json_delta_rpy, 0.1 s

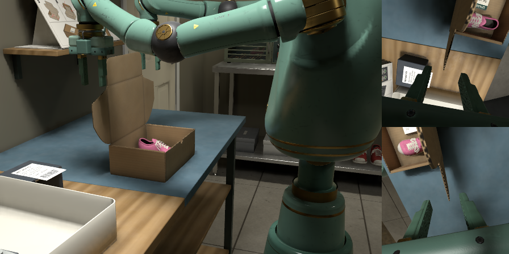R 578 -184 290, -1 -1 -100, 100 -5 -1, 45. L 599 165 293, 0 0 -100, -100 5 0, 45. Base. Camera 26 1142 487, 28 -92 -28, -96 -29 1

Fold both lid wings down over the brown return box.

{"right": {"position": {"x": -0.4, "y": -1.7, "z": -18.3}, "rotation": {"roll": -0.3, "pitch": 0.5, "yaw": 0.0}, "grip": 0.27}, "left": {"position": {"x": 1.2, "y": 0.9, "z": -18.5}, "grip": 0.27}}
